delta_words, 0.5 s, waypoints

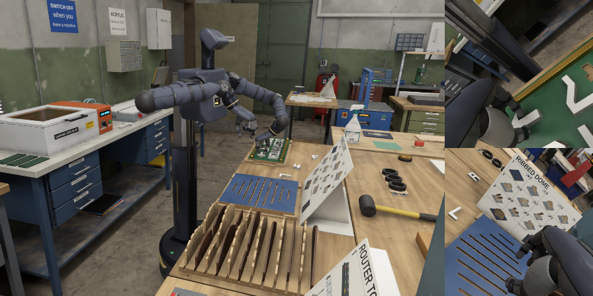R 111 382 1297, 0 100 0, 98 0 -21, 19, tips 15 23 125, 15 71 125, 6 44 74, -10 40 66, -21 39 59. L 241 610 1729, -4 100 -5, 96 2 -27, 8, tips 15 -29 125, 16 -59 126, 7 -44 64, -10 -42 57, -21 -41 53. Base. Camera 653, 1 32 95, 100 -2 0

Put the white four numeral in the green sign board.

R up 1 tipaway 0 open 1t500499499i500500500m500500500r500499499l500500500 L up 26 tipaway 0 open 4t500502500i499493499m500502507r500502508l501502505 B500500500
